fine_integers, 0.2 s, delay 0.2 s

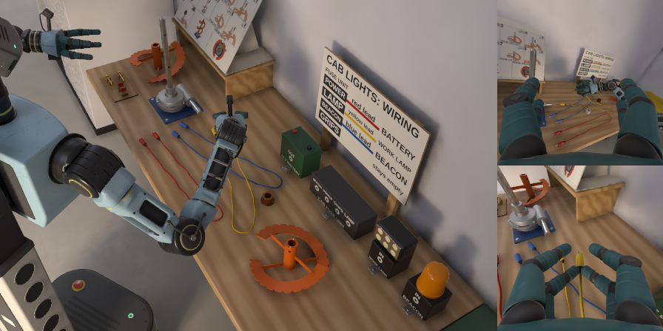R 592 -266 121, 73 45 -51, 54 -84 2, 24, tips 19 -20 131, 19 20 131, -19 9 128, -19 -9 128. L 435 89 361, 53 -84 -7, -79 -53 31, 112, tips 19 66 131, 19 -66 131, -19 -66 131, -19 66 131. Base. Camera -453 -914 1180, 61 34 -72, 50 -87 1
59210,-26644,12082,-24177,-7250,-13916,2354,1856,-1970,13138,1857,2005,13089,-1857,868,12819,-1857,-900,12791,43540,8855,36112,17265,-6179,13473,11170,1858,6612,13103,1857,-6615,13100,-1857,-6615,13100,-1857,6616,13100,0,0,0

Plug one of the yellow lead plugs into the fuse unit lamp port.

50381,-33027,16409,-27568,-4808,-12256,2357,1856,-1964,13141,1857,1932,13121,-1857,-754,11947,-1857,653,11926,43552,8869,36110,17285,-6175,13471,11170,1858,6612,13103,1857,-6616,13100,-1857,-6616,13100,-1857,6616,13100,4,2,2
